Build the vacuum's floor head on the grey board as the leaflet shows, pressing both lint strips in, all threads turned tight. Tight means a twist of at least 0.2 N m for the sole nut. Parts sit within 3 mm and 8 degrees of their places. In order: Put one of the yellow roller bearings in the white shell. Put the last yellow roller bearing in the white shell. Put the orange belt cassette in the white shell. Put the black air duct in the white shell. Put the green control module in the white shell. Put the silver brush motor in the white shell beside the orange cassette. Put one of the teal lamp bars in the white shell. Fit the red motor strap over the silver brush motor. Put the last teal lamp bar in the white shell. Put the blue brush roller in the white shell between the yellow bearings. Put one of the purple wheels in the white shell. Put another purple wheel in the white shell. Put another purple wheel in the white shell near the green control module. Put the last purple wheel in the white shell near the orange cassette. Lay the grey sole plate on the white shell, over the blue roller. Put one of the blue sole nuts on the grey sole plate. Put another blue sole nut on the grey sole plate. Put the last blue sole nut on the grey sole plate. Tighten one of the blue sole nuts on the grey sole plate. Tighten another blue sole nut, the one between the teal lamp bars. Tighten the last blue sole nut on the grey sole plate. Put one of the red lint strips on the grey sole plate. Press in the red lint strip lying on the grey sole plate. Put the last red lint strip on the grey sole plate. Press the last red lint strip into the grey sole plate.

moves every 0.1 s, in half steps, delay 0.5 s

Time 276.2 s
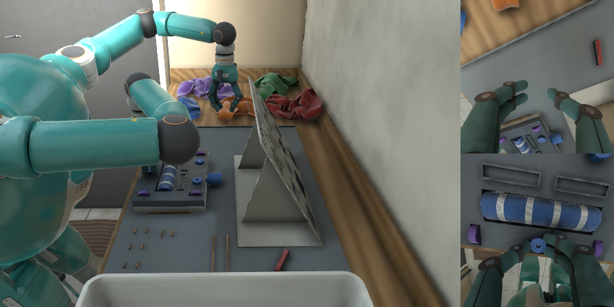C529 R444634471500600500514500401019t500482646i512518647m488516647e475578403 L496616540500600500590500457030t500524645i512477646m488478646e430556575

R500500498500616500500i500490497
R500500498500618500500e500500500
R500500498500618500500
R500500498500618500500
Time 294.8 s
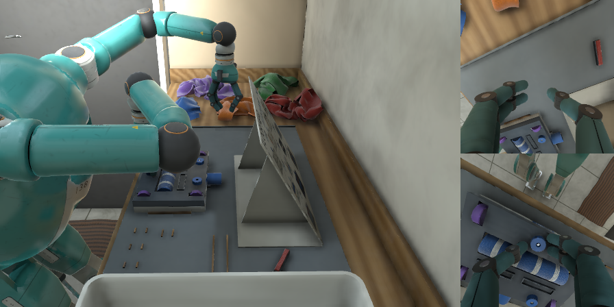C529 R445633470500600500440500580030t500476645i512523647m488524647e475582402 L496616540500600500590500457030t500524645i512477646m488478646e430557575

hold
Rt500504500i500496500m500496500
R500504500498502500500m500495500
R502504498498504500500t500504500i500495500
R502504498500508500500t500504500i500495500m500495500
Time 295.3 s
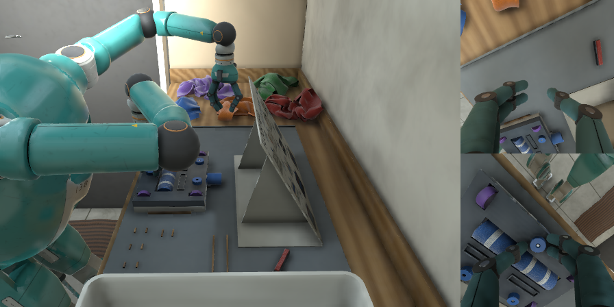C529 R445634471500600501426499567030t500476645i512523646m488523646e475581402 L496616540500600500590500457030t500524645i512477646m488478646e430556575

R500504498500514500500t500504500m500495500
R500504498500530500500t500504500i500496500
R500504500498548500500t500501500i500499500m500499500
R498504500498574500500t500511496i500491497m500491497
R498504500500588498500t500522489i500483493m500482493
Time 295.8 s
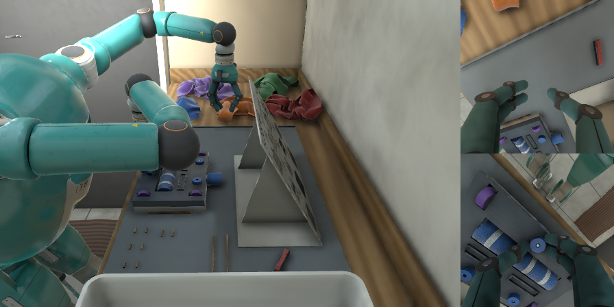C529 R445634471500600500427500568022t500480645i512519646m488519646e475581402 L496616540500600500590500457030t500524645i512477646m488478646e430556575

R500504500500560500500t500530483i500477489m500476489
R500504500500524500500
Rt500529484i500477490m500477489
hold
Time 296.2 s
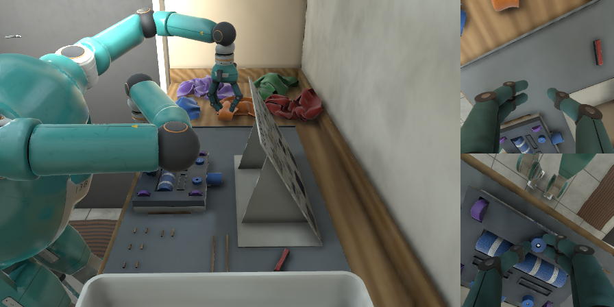C529 R445634470500600500448500585018t500482645i512517646m488517647e475581402 L496616540500600500590500457030t500524645i512477646m488478646e430556575

R500502500500506500500
R500504500500530500500
R500504500500552500500
R500504500500540500500
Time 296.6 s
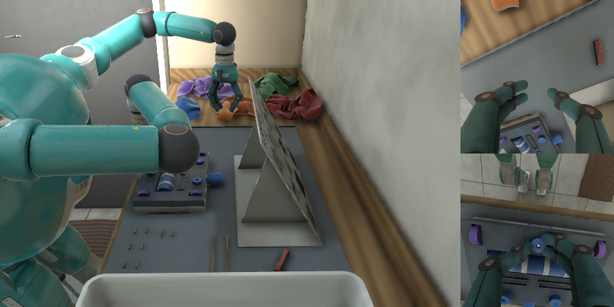C529 R445634470500600500480500598013t500485644i512515646m488515646e475583402 L496616540500600500590500457030t500524645i512477646m488478646e430556575

R500504500500518500500
hold
hold
R500506500500522500500
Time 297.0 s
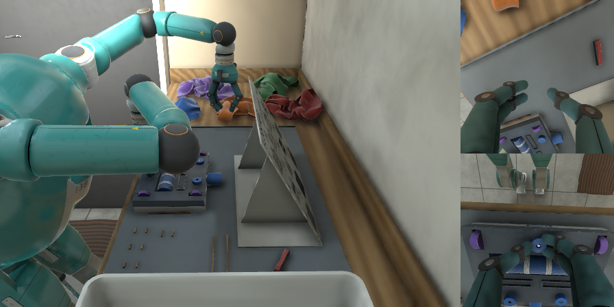C529 R445634470500600500494500600013t500485644i512515646m488515646e475583402 L496616540500600500590500457030t500524645i512477646m488478646e430556575

R500506500500536500500
R500506500500528500500
hold
hold
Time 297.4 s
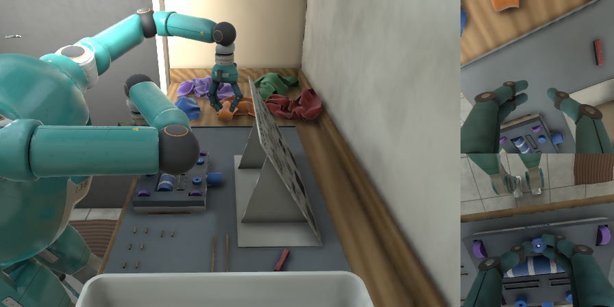C529 R445634470500600500506500600013t500485644i512515646m488515646e475583402 L496616540500600500590500457030t500524645i512477646m488478646e430556575

R502506500500522500500
R500506500500538500500
R500506500500530500500
hold
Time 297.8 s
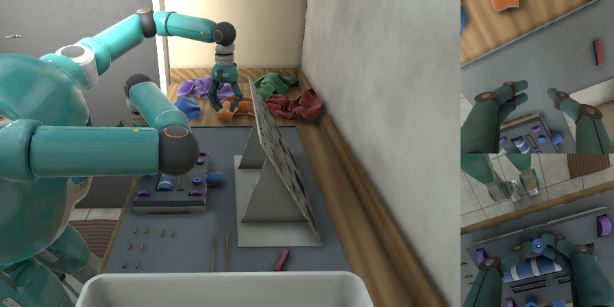C529 R444634470500600500522500598013t500485644i512514646m488515646e475584402 L496616540500600500590500457030t500524645i512477646m488478646e430556575

hold
R502506500500522500500e500498502
R502506500500538500500
R502506500500530500500
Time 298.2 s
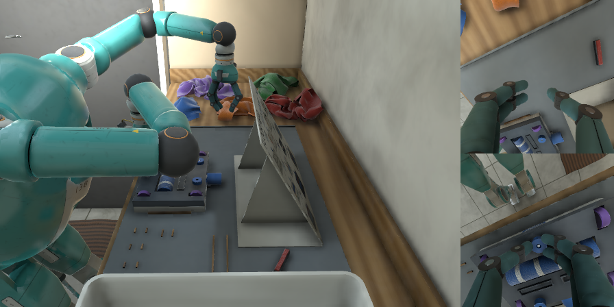C529 R444634470500600500536500593013t500485644i512514646m488515646e475584402 L496616540500600500590500457030t500524645i512477646m488478646e430556575

hold
hold
R502506500498514500500
R502506500498524500500
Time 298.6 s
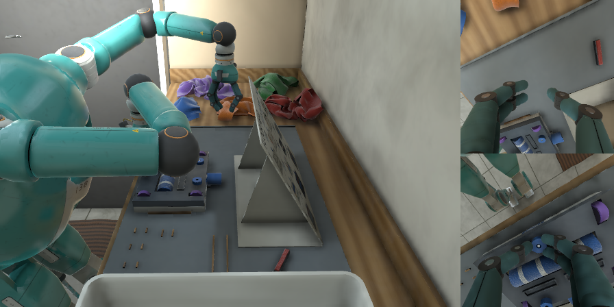C529 R444634470500600500546500589013t500485644i512514646m488515646e475584402 L496616540500600500590500457030t500524645i512477646m488478646e430556575

R502506500500526500500
R502506500500524500500t500528485m500475489
R502506500500518500500
hold
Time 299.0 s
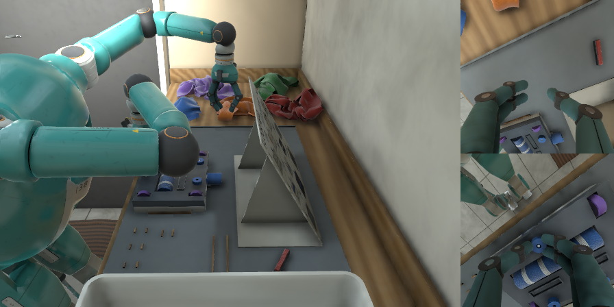C529 R444634470500600500553500585013t500485644i512514646m488515646e475584402 L496616540500600500590500457030t500524645i512477646m488478646e430556575

hold
R502502498t500522490i500483493m500481492
R502500498t500508497i500494498m500493498
R502498500t500499500i500501500m500501500
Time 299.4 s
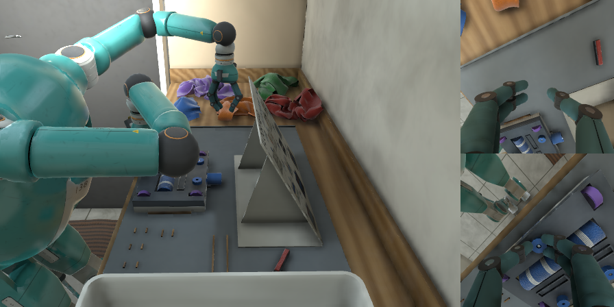C529 R444634470500600500565500576014t500485644i512514646m488516646e475585403 L496616540500600500590500457030t500524645i512477646m488478646e430556575

Rt500498500i500502500m500502500
Rt500497500i500503500m500503500
R502498498t500496500i500504500m500503500
Rt500495501i500506500m500504500
Ri500506500
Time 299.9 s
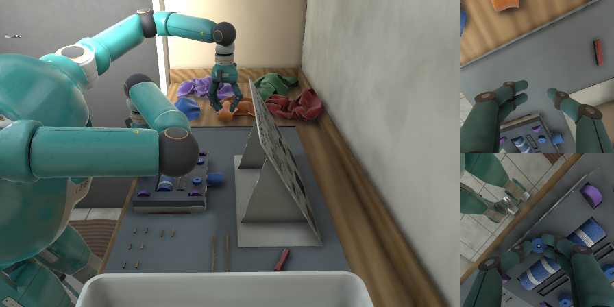C529 R444634470499600500566500575014t500484644i512515646m488516646e475585403 L496616540500600500590500457030t500524645i512477646m488478646e430556575

Ri500503500
hold
R500496502t500498500i500501500m500502500
R500482500500492500500
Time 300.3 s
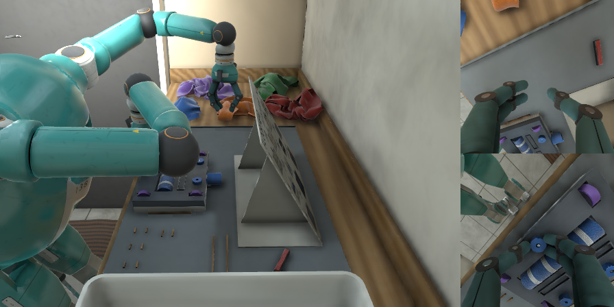C529 R444634470500600500567500574022t500480645i512519647m488519647e475584403 L496616540500600500590500457030t500524645i512477646m488478646e430556575

R502466498500480500500
R509460496500456500500
R520460494500432500500e504454489
R526468491498420500500e506446481
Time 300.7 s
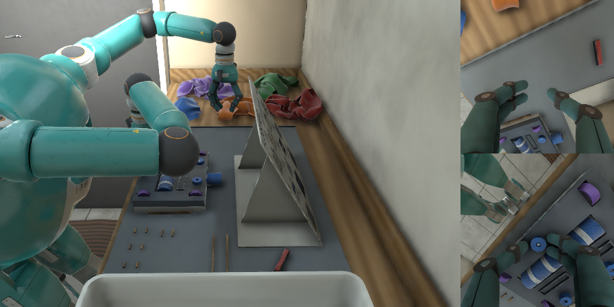C529 R444634470500600500567500574029t500477646i512523647m488522647e475584402 L496616540500600500590500457030t500524645i512477646m488478646e430556575

R531476488498414500500e505466478
R532484486500412500500
R534488487500412500500
R533494489500412502500
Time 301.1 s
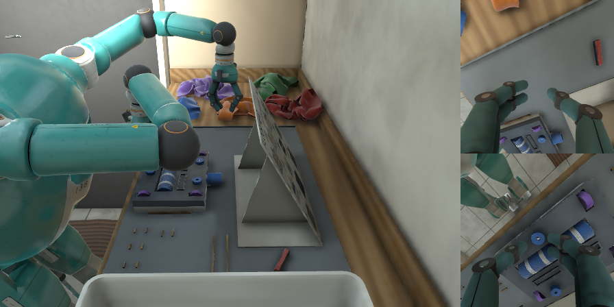C529 R445627470500600500553500585032t500475645i512524647m488524647e475581402 L496616540500600500590500457030t500524645i512477646m488478646e430556575

R533496489500412502500
R534498487500412500500
R534498487498412498500
R534500487498410500500
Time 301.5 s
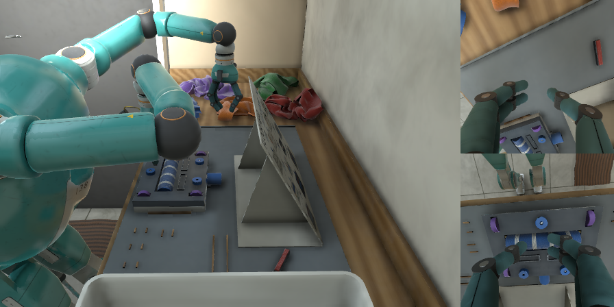C529 R452622468500600500492500600032t500475645i512524647m488524647e476573398 L496616540500600500590500457030t500524645i512477646m488478646e430557575

R533502489500410500500
R534502487500412500500
R534502487500412500500e499496484
R533502489500410500500
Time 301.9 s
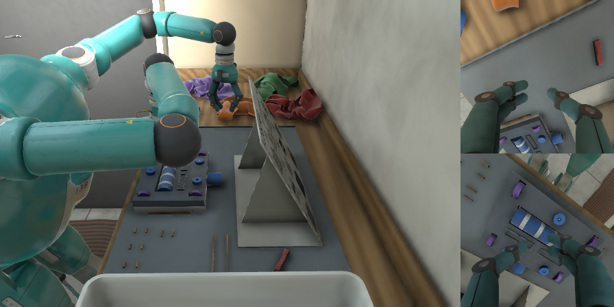C529 R459620465499600500432499574032t500475645i512524647m488524647e477574393 L496616540500600500590500457030t500524645i512477646m488478646e430557575

R533504489500412500500
R531508488500414500500
R529510488500420500500
R525514489500432500500
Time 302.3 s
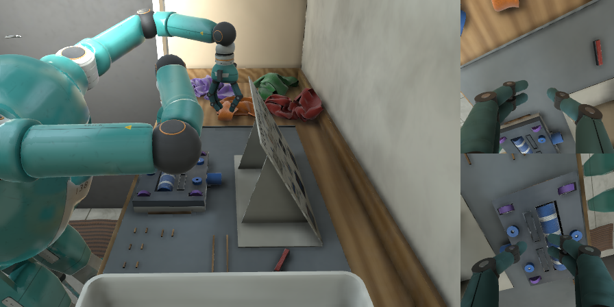C529 R467621463500600500401500515032t500475645i512524647m488524647e477575390 L496616540500600500590500457030t500524645i512477646m488478646e430557575

R520516492500444500500
R511520496500460500500
R504522499498478500500
R502520500498490500500
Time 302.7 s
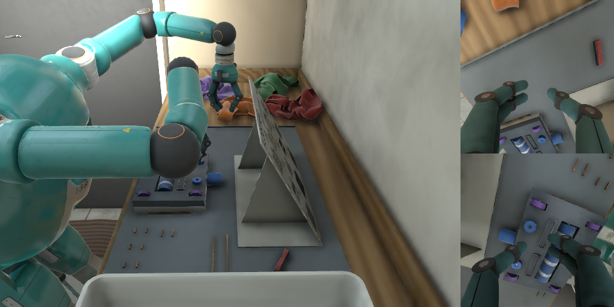C529 R474622460500600500413500451032t500475645i512524647m488524647e477576386 L496616540500600500590500457030t500524645i512477646m488478646e430557575

R500514500
R500508500
R500506500
hold
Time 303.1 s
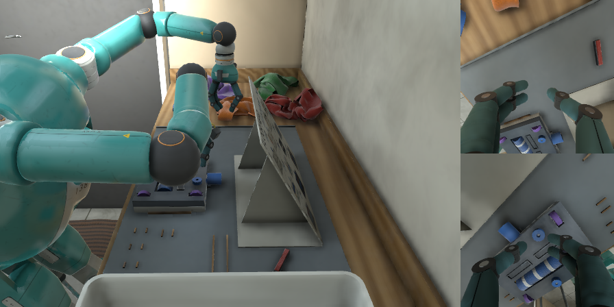C529 R478625459499600500441500419032t500475645i512524647m488524647e477578384 L496616540500600500590500457030t500524645i512477646m488478646e430557575

hold
R500500500
hold
hold
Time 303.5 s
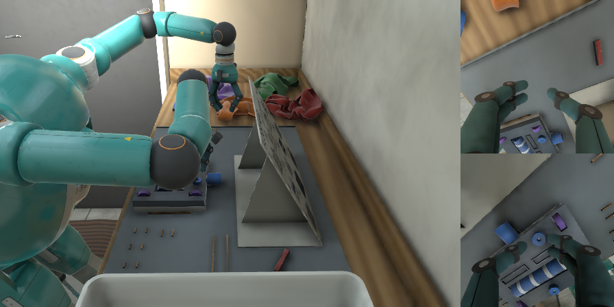C529 R478628459500600499444499417032t500475645i512524647m488524647e477580385 L496616540500600500590500457030t500524645i512477646m488478646e430557575

R500502498500480500500
R501506496500460500500
R500512498500452500500
R500516500500454500500
R498518500500464500500
R498518500500474500500
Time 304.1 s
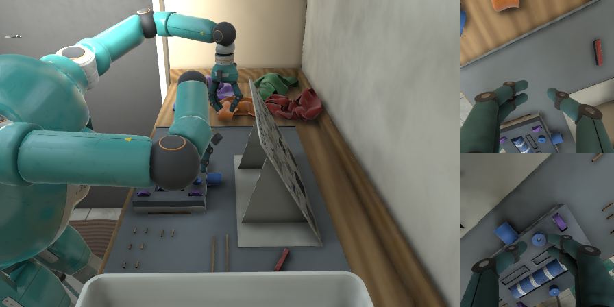C529 R478629459500600500446499416032t500475645i512524647m488524647e477580385 L496616540500600500590500457030t500524645i512477646m488478646e430557575

R500514500500486500500
R500508500
R500504500
hold
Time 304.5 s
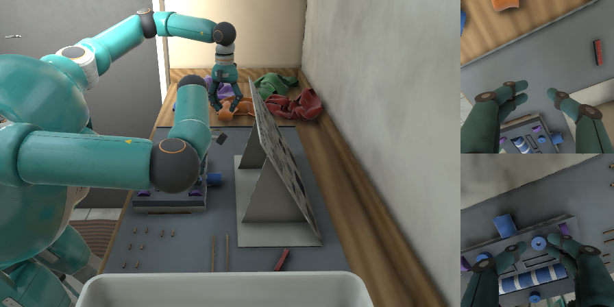C529 R479632458500600500477500403032t500475645i512524647m488524647e476581384 L496616540500600500590500457030t500524645i512477646m488478646e430557575

hold
R500500500t500505500i500495500m500495500
R500498500
R500496500500502500500i500495500m500495500
R500498500500506500500t500505500i500495500m500495500
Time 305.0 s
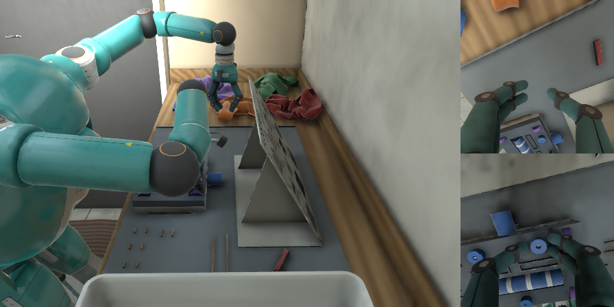C529 R479634458500600500486500401032t500475645i512524647m488524647e476583384 L496616540500600500590500457030t500524645i512477646m488478646e430557575

R500498500500512500500t500505500i500495500m500495500
R500500500500524500500t500505500i500495500m500495500e500494498
R502500500500560500500t500501500i500499500m500499500
R502500500500596500500t500505498i500496498m500496498
R500500500502614498500t500510496i500493497m500492497
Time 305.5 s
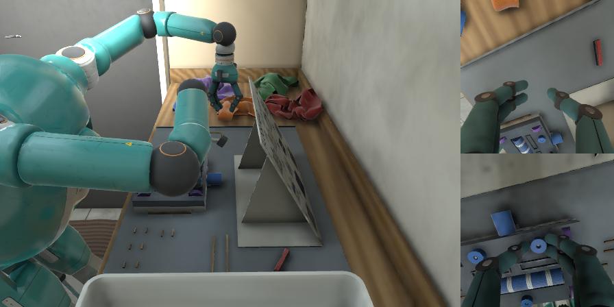C529 R478634458500600500485500401022t500480645i512519647m488519647e476582384 L496616540500600500590500457030t500524645i512477646m488478646e430557575

R500500498500618498500t500513494i500490496m500489496
R500500498500618500500t500512495
R500500500500616500500t500512495e498502500
R500498500500616498500
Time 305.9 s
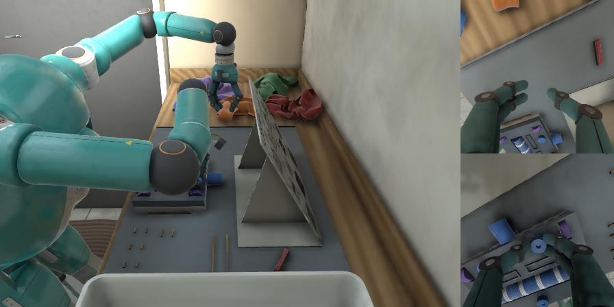C529 R479633458500600500453500412018t500482646i512516647m488518647e476582384 L496616540500600500590500457030t500524645i512477646m488478646e430557575

R498500500500618498500
R498500500500618500500
R498498500500616500500
R498500500500616498500
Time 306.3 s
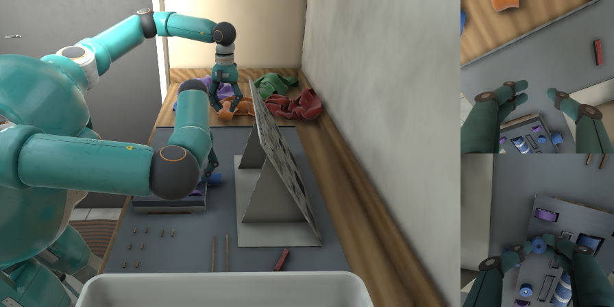C529 R479634458500600500402500481015t500484645i512515646m488516646e476584384 L496616540500600500590500457030t500524645i512477646m488478646e430557575

R498500500500618498500e500506500
R498498502500618498500
R500498502500618500500e503482497
R500500502502618500500
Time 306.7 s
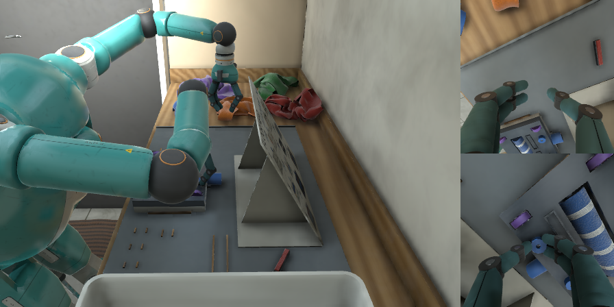C529 R479634457500600500423500564015t500484645i512515646m488516646e476586383 L496616540500600500590500457030t500524645i512477646m488478646e430556575

R500498502500618498500e500494498
R498498500500618498500
R500500502500616500500
R500500502500616500500
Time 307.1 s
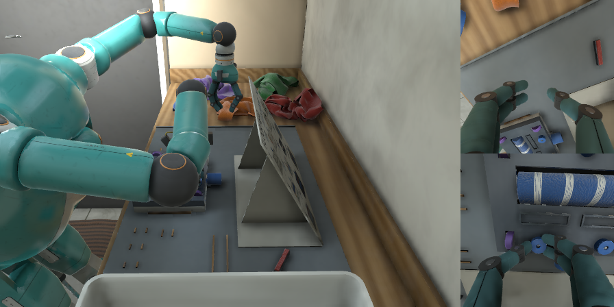C529 R478634457500600500500500600015t500483645i512515646m488516646e476588384 L496616540500600500590500457030t500524645i512477646m488478646e430557575

R500498502500618498500e500506502
R500498502500618498500e502482498
R500500502500618500500e502478498
R500500502500616500500
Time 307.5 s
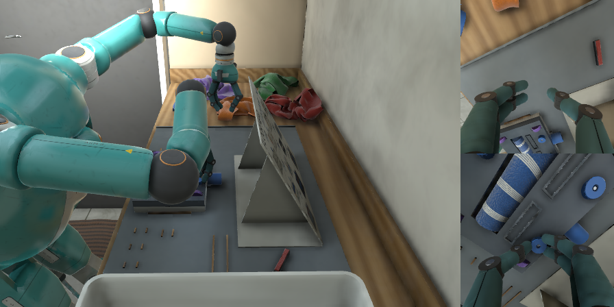C529 R478634457500600500578500563015t500484645i512515646m488516646e476586383 L496616540500600500590500457030t500524645i512477646m488478646e430557575

R500498500500616498500
R502498500500618498500
R500500500500610500500e500506500
R500498500500568500500
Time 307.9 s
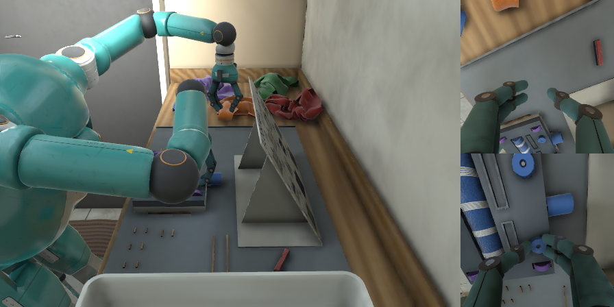C529 R478634458500600500598500479015t500484645i512515646m488516646e476586384 L496616540500600500590500457030t500524645i512477646m488478646e430557575

R500498500500524500500
hold
hold
hold
